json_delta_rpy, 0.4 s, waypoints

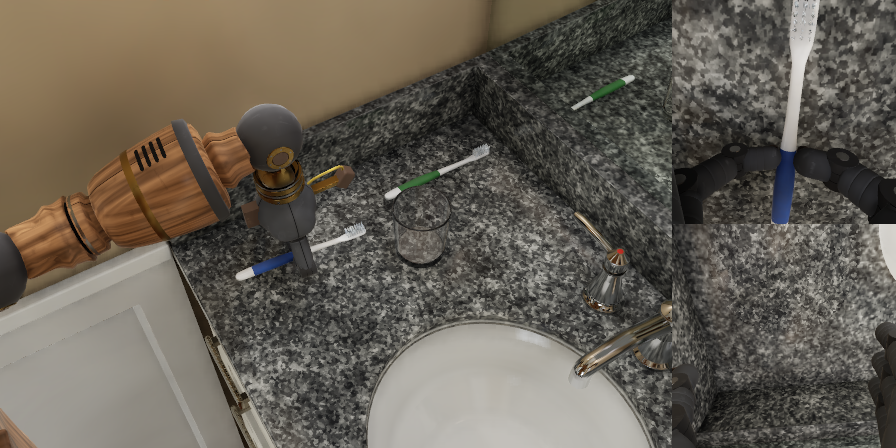R 700 -238 202, 0 0 -100, 0 100 0, 126, tips 0 -75 145, 23 74 147, 0 74 147, -23 74 147. L 466 448 39, 5 1 -100, -13 -99 -2, 7, tips 0 16 128, 23 -93 138, 0 -10 130, -23 -92 138. Camera 250 -154 879, 27 57 -77, 87 -48 -6

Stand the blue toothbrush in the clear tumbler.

{"right": {"position": {"x": -0.9, "y": 0.4, "z": 0.6}, "rotation": {"roll": 0.0, "pitch": -0.1, "yaw": 0.1}}, "left": {"position": {"x": 47.3, "y": -10.3, "z": 66.2}, "rotation": {"roll": -0.9, "pitch": -12.5, "yaw": 1.3}, "grip": 0.00, "thumb": {"thumb_x": 0.0, "thumb_y": -2.5, "thumb_z": -1.0}, "index": {"index_x": 0.0, "index_y": -0.3, "index_z": 0.0}, "middle": {"middle_x": 0.0, "middle_y": 4.5, "middle_z": -2.4}, "ring": {"ring_x": 0.0, "ring_y": 0.8, "ring_z": 0.8}}}
